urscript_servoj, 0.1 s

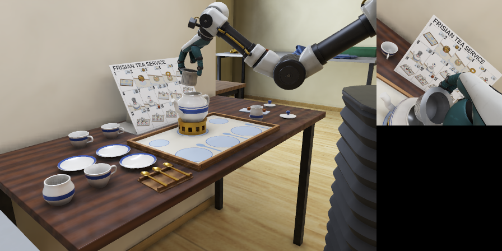R joints 50 11 81 -7 -95 22, 625 -361 245, 0 0 -100, 86 -50 0, 61, tips 15 9 124, 24 86 125, 6 84 125, -10 42 56, -22 42 51. Torso joints 330. Base. Camera 383 780 396, 21 -93 -30, -98 -21 -2
servoj([0.8793, 0.1939, 1.4086, -0.1185, -1.6494, 0.3768])
rq_move(92)
set_thumb([0.015, 0.009, 0.124])
set_index([0.024, 0.086, 0.125])
set_middle([0.006, 0.084, 0.125])
set_ring([-0.010, 0.042, 0.056])
set_little([-0.022, 0.042, 0.051])
set_torso([0.330])
set_base([0.000, 0.000, 0.0000])

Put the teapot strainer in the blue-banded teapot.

servoj([0.8786, 0.1944, 1.4095, -0.1170, -1.6494, 0.3769])
rq_move(131)
set_thumb([0.017, 0.026, 0.123])
set_index([0.022, 0.077, 0.125])
set_middle([0.006, 0.078, 0.124])
set_ring([-0.011, 0.043, 0.056])
set_little([-0.022, 0.042, 0.050])
set_base([0.000, 0.000, 0.0004])
